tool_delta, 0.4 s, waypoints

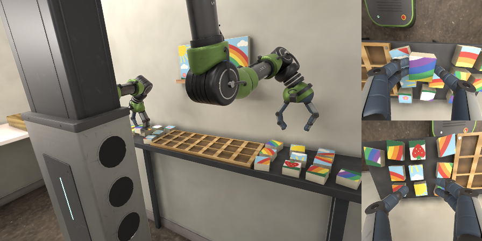R 382 266 678, -2 100 -2, -83 -1 56, 53, tips 0 -36 145, 12 35 146, -12 35 146. L -247 329 1024, 1 100 0, -78 1 63, 45, tips 0 31 145, 12 -31 146, -12 -31 147. Base. Camera 408, -3 29 96, 100 10 0

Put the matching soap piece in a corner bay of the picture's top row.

R432491560501503497501t500499500i500501500m500501500 L459331501506494496486t500487497i500511498m500511498 B500500500
